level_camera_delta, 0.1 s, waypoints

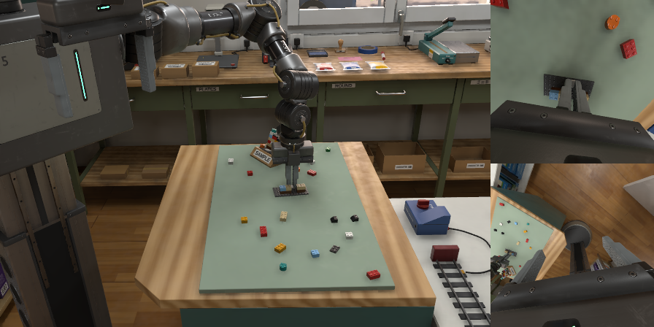R -180 182 556, 0 100 0, -70 0 -72, 110. L 110 653 1129, 0 100 -1, 100 0 4, 6. Base. Camera 1545, -2 46 89, 100 3 0

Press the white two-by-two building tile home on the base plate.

R502500500500500500500 L501502503500501501502 B500500500
